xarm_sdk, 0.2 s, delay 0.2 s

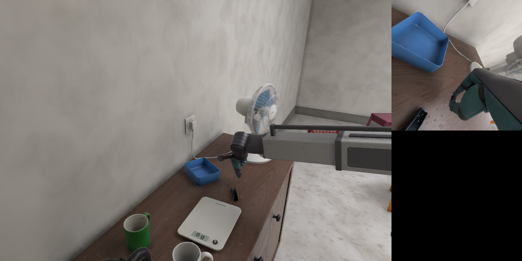R 645 398 53, -9 -19 -98, 99 -16 -6, 0, tips 15 35 122, 17 59 122, 7 32 71, -8 28 64, -17 31 57. Camera -222 799 689, 89 -21 -41, -24 -97 -1
arm.set_servo_cartesian([644.7, 398.2, 53.2, -176.2, 11.7, 81.6])
arm.set_gripper_position(0)
arm.move_thumb(14.9, 35.3, 121.7)
arm.move_index(16.6, 59.4, 121.8)
arm.move_middle(6.7, 32.2, 70.8)
arm.move_ring(-7.8, 28.4, 64.4)
arm.move_little(-17.0, 31.0, 56.8)

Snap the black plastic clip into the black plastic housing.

arm.set_servo_cartesian([614.5, 411.9, 53.0, -174.9, 12.0, 54.0])
arm.move_thumb(16.5, 47.5, 117.1)
arm.move_index(18.0, 49.3, 118.9)
arm.move_middle(6.7, 31.9, 71.0)
arm.move_ring(-7.9, 28.5, 62.9)
arm.move_little(-16.5, 30.4, 57.8)
